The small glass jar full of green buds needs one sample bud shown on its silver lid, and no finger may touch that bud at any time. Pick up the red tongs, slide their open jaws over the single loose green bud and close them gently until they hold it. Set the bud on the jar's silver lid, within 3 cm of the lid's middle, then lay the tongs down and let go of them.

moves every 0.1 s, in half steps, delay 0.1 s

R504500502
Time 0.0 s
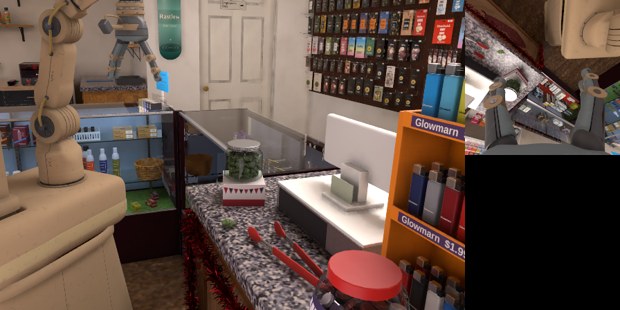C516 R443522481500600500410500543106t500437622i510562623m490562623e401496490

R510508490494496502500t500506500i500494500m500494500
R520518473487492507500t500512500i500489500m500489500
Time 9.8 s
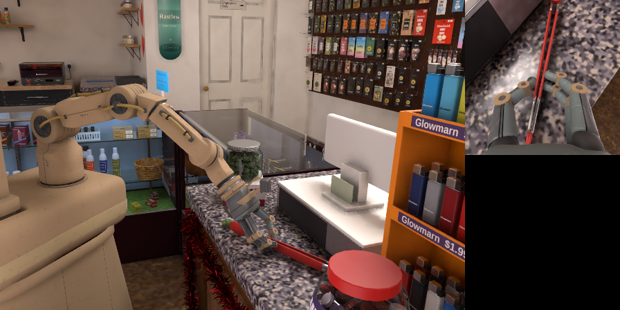C516 R520602437561573470450506413008t500485621i510510622m490506622e442536472

Rt500499500i500501500m500501500
Rt500499500i500502500m500502500
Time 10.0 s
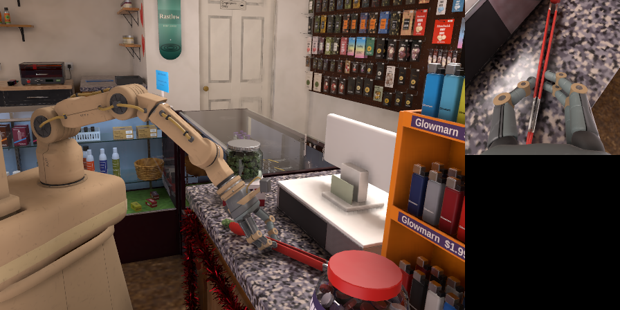C516 R520602437561573470450506413011t500484622i510510623m490506623e442536472

Rt500500499i500502499m500502499
Rt500500499i500502499m500502499
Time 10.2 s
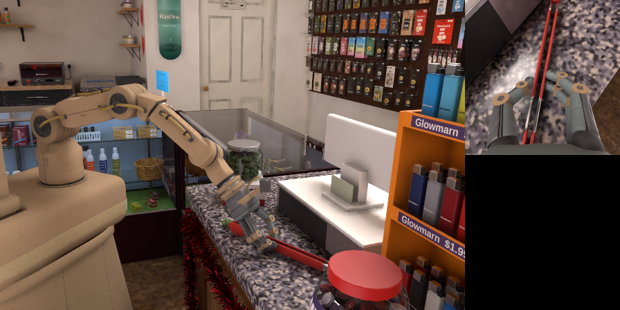C516 R520602437561573470450506413015t500481622i510512623m490508623e442536472

Rt500496499i500508500m500509499
Rt500489500i500515501m500519500
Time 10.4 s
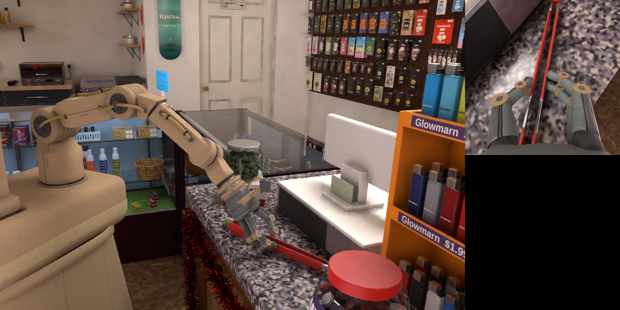C516 R520602437561573470450506413019t500479622i510514622m490510622e442536472

Rt500489500i500516501m500520500
Rt500492500i500514500m500517500
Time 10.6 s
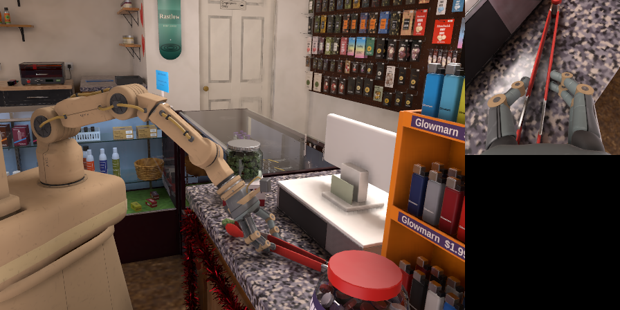C516 R520602437561573470450506413038t500470622i510523623m490522623e442536472

Rt500496499i500506499m500507500
Rt500505499i500496499m500496500
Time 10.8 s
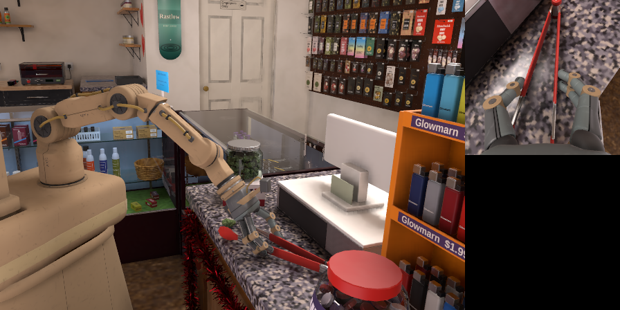C516 R520602437561573470450506413050t500466622i510530623m490530622e442536472

Rt500511499i500489499m500489500
Rt500514499i500487499m500487499
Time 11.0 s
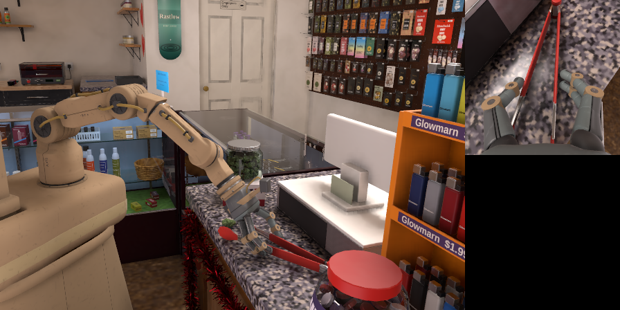C516 R520602437561573470450506413051t500466622i510531623m490531623e442536472

Ri500489499
R500500503501504502500t500504499i500495499m500496499
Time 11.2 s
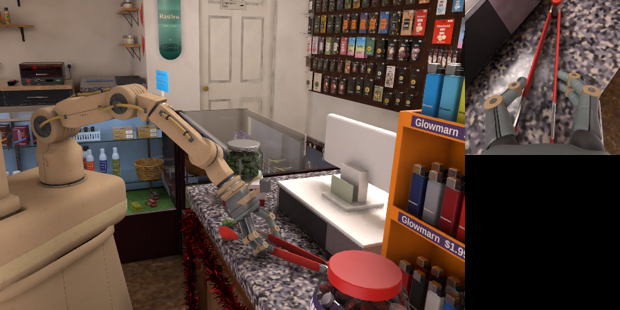C516 R520602437561573470450506413039t500472622i510526623m490525623e442536472

R501500504502514506500t500497500i500502500m500503500
R504500505504522509500t500494500i500505500m500506500
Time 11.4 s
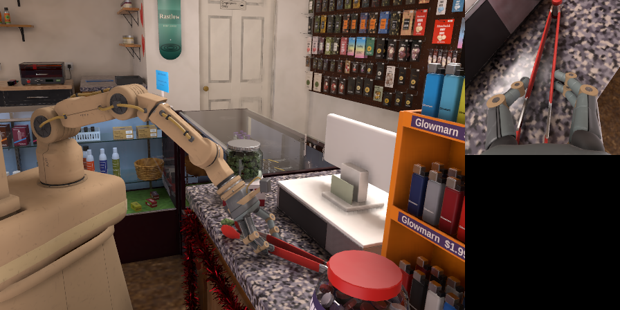C516 R520602437560574470449506414033t500475621i510523623m490522622e442536472

R502500503504524512500t500495500i500506500m500506500
R501502504503522510500t500497500i500505500m500505500
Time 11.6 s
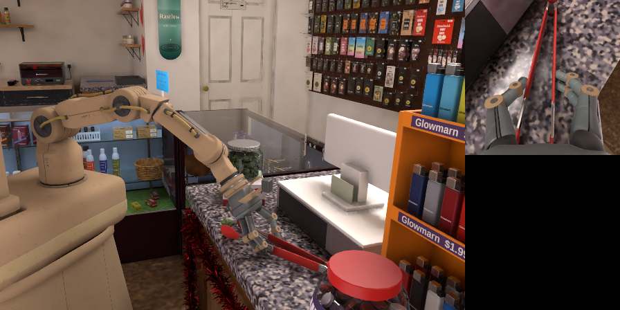C516 R520602437555576466442505418041t500470622i510526623m490525622e443538474

Rt500498500i500504500m500504500
Rt500498500i500503500
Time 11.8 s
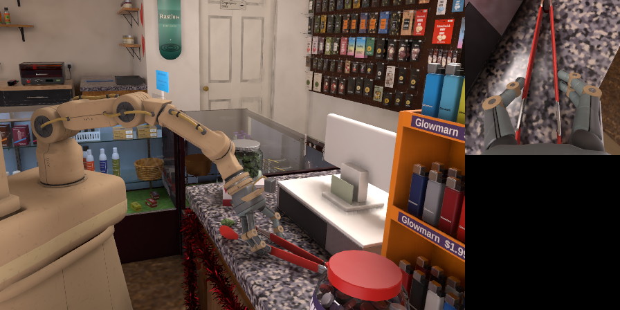C516 R520602438549579463435504424047t500468622i510529623m490529622e444541475

Rt500499500
Rm500502501
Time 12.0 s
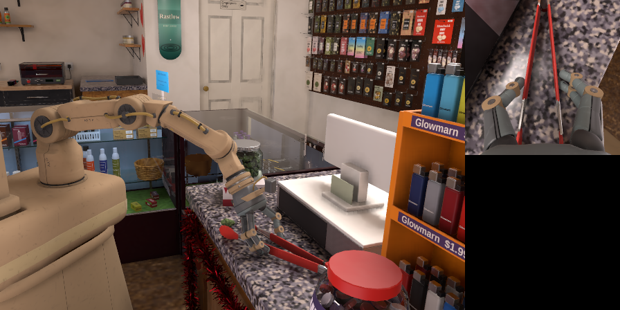C516 R520602438548579462435504424050t500466622i510531622m490530622e444542475

Rt500504501i500496501m500497501
Rt500505501m500495501
Ri500495500
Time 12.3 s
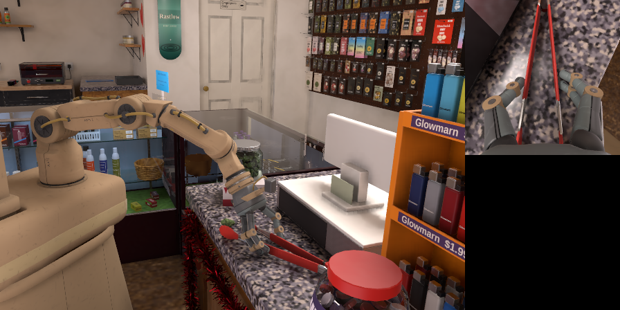C516 R520602438548579462435504424046t500468622i510529623m490529623e444542475

Rt500502500i500499500m500499500
Rt500505499i500498499m500497499
Rt500509498i500495499m500494499
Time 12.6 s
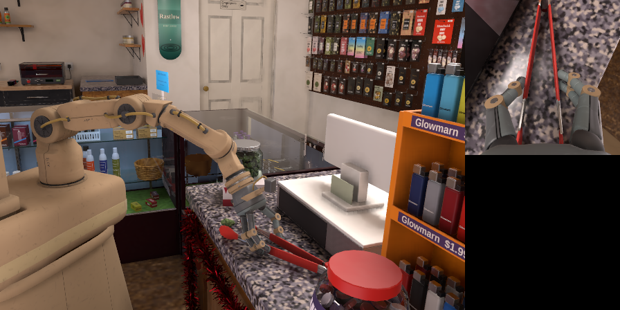C516 R520602438548579462435503424045t500469623i510528623m490529623e444542475

Rm500493499
R501500502t500509498i500492499m500491499
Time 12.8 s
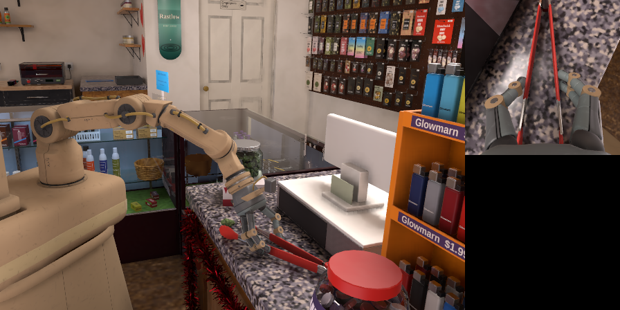C516 R520602438548579462435503424043t500471622i510527623m490528623e444542475

R501500502t500507499i500492499m500490499
Rt500506499i500492499
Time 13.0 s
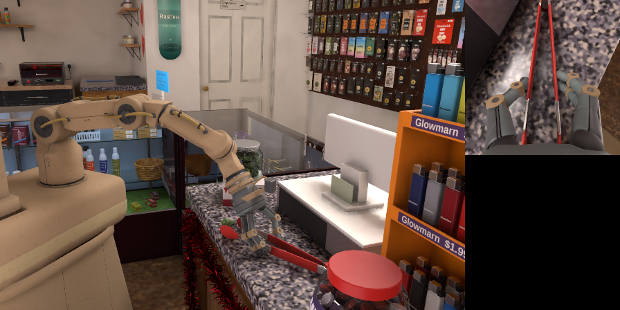C516 R520602438548579462435503424037t500475621i510525623m490526623e444542475

Rt500502500i500497500m500497500
R501494502
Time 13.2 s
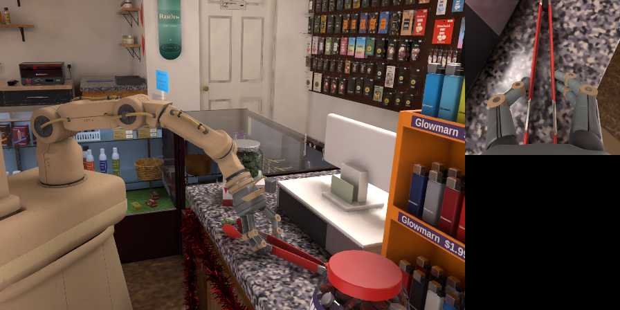C516 R520602438548579462435503424031t500477621i510522622m490522623e444542475

R502480503499502498500
R505466506498502497500
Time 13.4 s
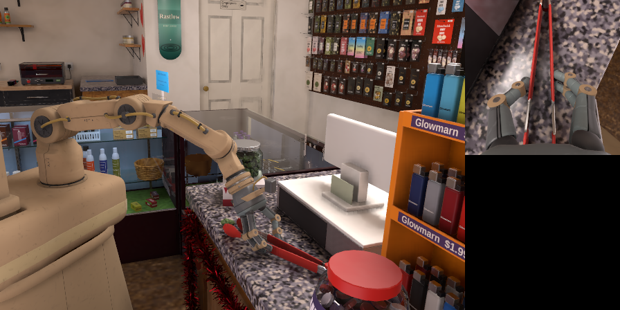C516 R520602438548579462435504424032t500476622i510522623m490522623e444542475

R504460509495504494500
R501462509497506492500t500502500
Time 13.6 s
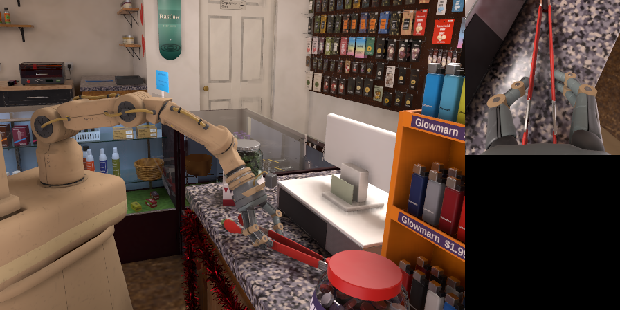C516 R521599438549578461434504425033t500475622i510523623m490523623e444540476

R500478507498504494500
Ri500499500
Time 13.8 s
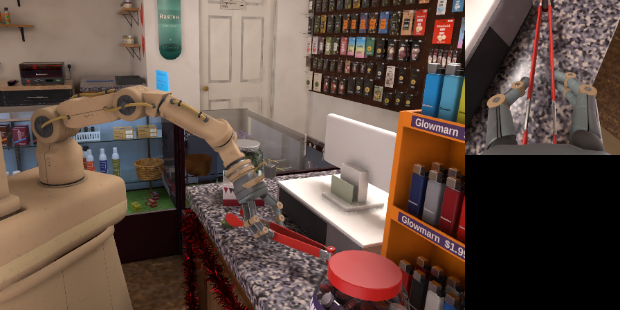C516 R521594439550576459432505426033t500475622i510523623m490523623e444536477

hold
hold
